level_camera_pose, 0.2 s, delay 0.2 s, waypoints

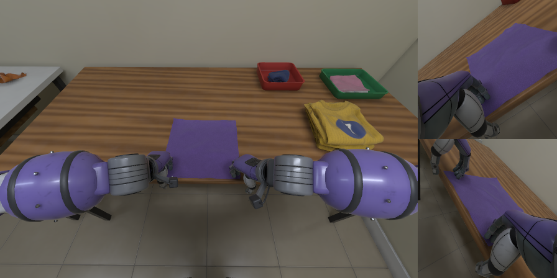R 103 489 213, 3 100 -5, -50 6 87, 50, tips 15 15 125, 21 79 125, 4 79 125, -13 79 121. L -138 489 233, 0 100 -6, -2 -6 -100, 51, tips 15 -14 125, 21 -79 125, 4 -79 125, -13 -81 122. Base. Head 0 52. Camera 506, 0 78 62, 100 0 0
R526622303503600495450506587050t500500500i500500500m500500500r500500500 L466622308500600494498494400051t500500500i500500500m500500500r500500500 B500500500 E500500

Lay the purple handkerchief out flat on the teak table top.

R526621303502600496452504588050t500501500i500499500m500501500 L466621308500600497498497400050i500501500m500499500
